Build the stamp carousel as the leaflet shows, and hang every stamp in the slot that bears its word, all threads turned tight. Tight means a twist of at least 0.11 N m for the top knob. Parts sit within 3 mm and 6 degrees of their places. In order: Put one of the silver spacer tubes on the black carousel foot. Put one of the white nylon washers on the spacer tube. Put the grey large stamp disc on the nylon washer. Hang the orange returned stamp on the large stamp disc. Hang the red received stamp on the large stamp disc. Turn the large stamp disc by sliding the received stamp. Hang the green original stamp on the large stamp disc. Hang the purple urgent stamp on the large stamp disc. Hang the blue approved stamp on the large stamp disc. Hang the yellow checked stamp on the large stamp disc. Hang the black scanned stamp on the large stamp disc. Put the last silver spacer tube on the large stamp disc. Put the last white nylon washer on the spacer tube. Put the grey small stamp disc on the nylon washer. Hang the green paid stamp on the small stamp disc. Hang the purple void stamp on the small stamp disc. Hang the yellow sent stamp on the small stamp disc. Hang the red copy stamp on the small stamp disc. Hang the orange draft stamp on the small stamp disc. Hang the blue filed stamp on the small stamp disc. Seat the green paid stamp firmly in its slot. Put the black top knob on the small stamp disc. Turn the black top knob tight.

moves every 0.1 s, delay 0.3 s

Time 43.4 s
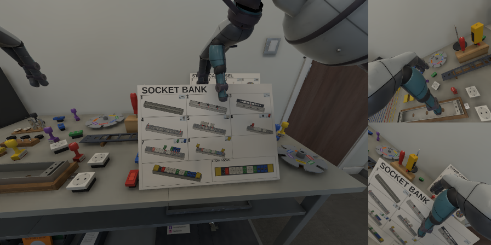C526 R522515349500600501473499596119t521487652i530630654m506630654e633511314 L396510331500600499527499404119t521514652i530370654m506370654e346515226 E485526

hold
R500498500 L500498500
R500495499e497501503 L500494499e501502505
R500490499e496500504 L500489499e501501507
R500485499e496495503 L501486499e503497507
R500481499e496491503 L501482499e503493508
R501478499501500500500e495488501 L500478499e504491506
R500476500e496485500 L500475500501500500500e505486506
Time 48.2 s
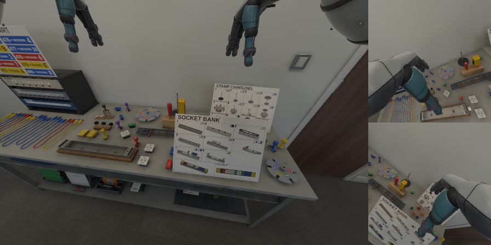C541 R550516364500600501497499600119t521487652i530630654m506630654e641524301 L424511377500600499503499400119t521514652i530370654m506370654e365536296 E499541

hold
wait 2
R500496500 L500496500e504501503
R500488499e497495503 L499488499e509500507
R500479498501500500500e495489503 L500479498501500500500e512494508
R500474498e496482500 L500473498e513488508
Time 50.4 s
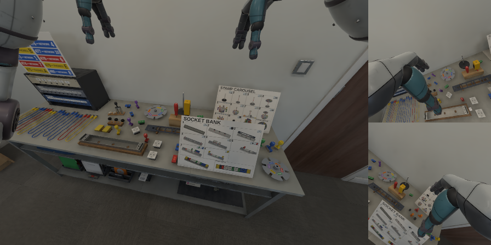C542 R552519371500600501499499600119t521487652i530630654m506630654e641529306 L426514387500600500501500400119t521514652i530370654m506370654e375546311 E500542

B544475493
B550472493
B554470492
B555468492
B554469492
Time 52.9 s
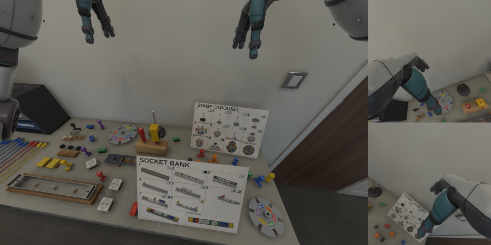C542 R552519371500600501499499600119t521487652i530630654m506630654e640528305 L426514387500600499501499400119t521514652i530370654m506370654e375546310 E500542

hold
hold
Li501500500
hold
hold
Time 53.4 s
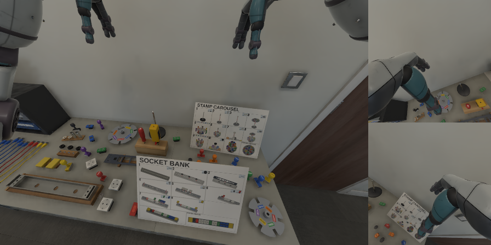C542 R552519371500600501499499600119t521487652i530630654m506630654e640528305 L426514387500600499501499400119t521514652i533371654m509370654e375546310 E500542

R505511499500498500500e510500490 L492509501t500497501i500506501m500503500e485498488
R510523498500496500500e519502480 L482519502t500494501i500510501m500507500e470496474
R515534496500494500500e524512474 L472528501t500490501i500512500m500510500e461496463
R519540495500493501500 L466533501t500489501i500511500m500511500e461501460
R521547496499492501500 L463539503t500489500i500510500m500511500e467512462
R522548496499492501500 L463541504t500490500i500510500m500511500
R522547497500492500500 L463539505t500489500i500511500m500511500
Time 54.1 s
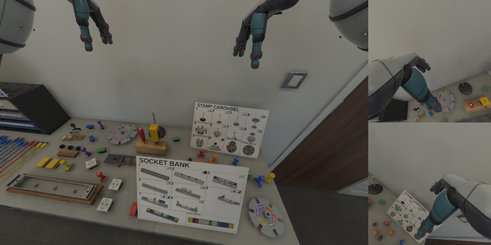C542 R557530371500600501492499600119t521486652i530630654m506630654e650534295 L417523387499600499501499400105t522506653i533383655m509378654e360545296 E500542

R522549496500492500500 L463542504t500489500i500511500m500511500
R521547495500491501500 L462539503500501500500t500489500i500511500m500511500
R521547495500491501500 L462539502t500490500i500511500m500511500
R521548495500492501500 L463539503t500491500i500511500m500511500e487516473
R521548495500492500500 L463540504t500491500i500511500m500511500
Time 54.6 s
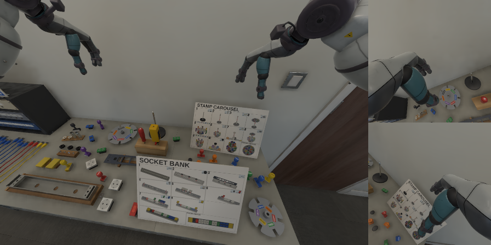C542 R569557368500600500476500597119t521486652i530630654m506630654e662545276 L397545389500600499501499400071t522489653i533399655m509395654e349554279 E500542

R521546496500492500500 L462540504t500491500i500505500m500511500
R519543497499493501500 L462540504t500490500i500505500m500505500
R515534497499494501500 L462540503t500491500m500505500
R510524498500496500500 L463540503t500496500
R506512499 L463540503501500500500t500500499m500501500
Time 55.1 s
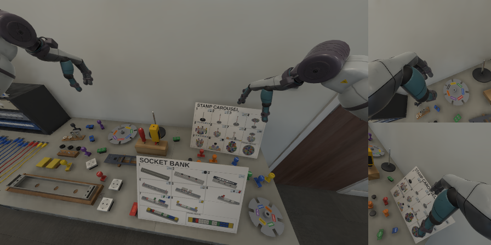C542 R580582366500600500461500592119t521486652i530630654m506630654e669550260 L376567390500600499500499400042t522475654i533413655m509412655e343561266 E500542

L463540504t500496499i500503499m500503499
R500499500500500500500 L462540504t500499500i500501500m500501500
L463540503t500497500i500502500m500502500
L463540503500500500500t500493498i500503499m500503499e498504493
R500500500e500496501 L463539504t499500500i500499500m501500500
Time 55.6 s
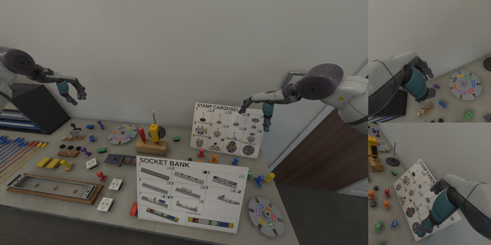C542 R584591366500600500456500590119t521486652i530630654m506630654e670551256 L355589392500600500500500400031t522468653i533417654m509416654e341565257 E500542

L463539504
L463539503m500498501
L463540503
L464540504501501500500t500501500
L463540504
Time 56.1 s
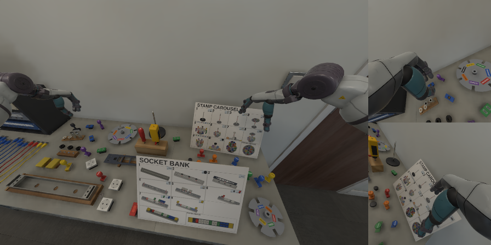C542 R584591366500600500456500590119t521486652i530630654m506630654e670549256 L335610393500600499500499400029t521466653i533417654m509417654e341569256 E500542

L463539504
L464538504
L467536503
L474528503
L482520502
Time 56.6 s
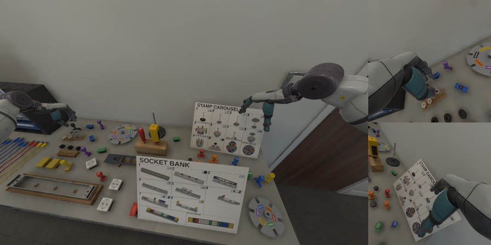C542 R584591365500600500456500590119t521486652i530630654m506630654e670549256 L314632394501600500499500400031t521468653i533417654m509416655e347577263 E500542

L491509502
L498502501
hold
hold
hold
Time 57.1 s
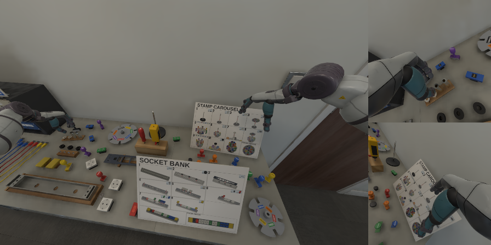C542 R584591365500600500456500590119t521486652i530630654m506630654e671549256 L304644395501600500499500400031t521468653i533417654m509416655e351580270 E500542

hold
L504510496500500501500
L508519493
L506523494e498506493
L502520498
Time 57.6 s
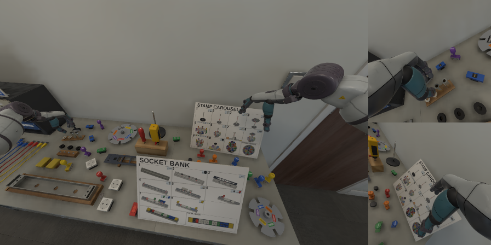C542 R584591365500600500456500590119t521486652i530630654m506630654e670549256 L305645395500600500499500400031t521468653i533417654m509416655e350580268 E500542

L500513500
hold
hold
hold
Lt500499500i500501500m500502500
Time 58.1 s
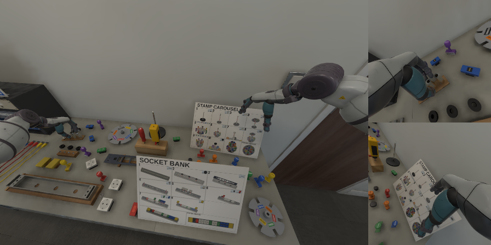C542 R584591365500600500456500590119t521486652i530630654m506630654e671549256 L306654393500600500499500400031t521468653i533417654m509416655e351583267 E500542

Lt500495500i500504500m500505500
Lm500505500
Li500505500m500505500
Lt500497500i500505500m500505500
R500500500 Lt500497500m500505500
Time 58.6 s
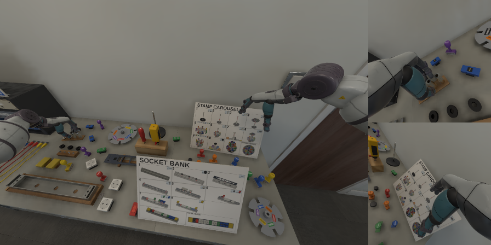C542 R584591365500600500456500590119t521486652i530630654m506630654e670549256 L306653393500600500499500400024t521464653i533420654m509420655e351583267 E500542

Lt500497500i500505500m500505500
Lt500496500i500505500m500505500
Lt500496500i500505500m500505500
Lt500496500i500505500m500506500
Lt500499499i500501499m500501499
